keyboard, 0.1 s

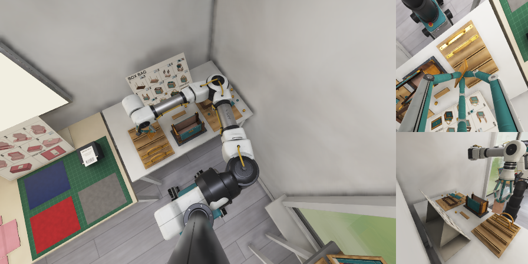R -280 913 362, -4 100 2, -83 -4 56, 4, tips 0 -8 200, 8 4 199, -7 4 200. Base. Camera 1133, 0 93 36, 100 0 0

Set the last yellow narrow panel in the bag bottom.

> d17 r9 w8 q4 x4
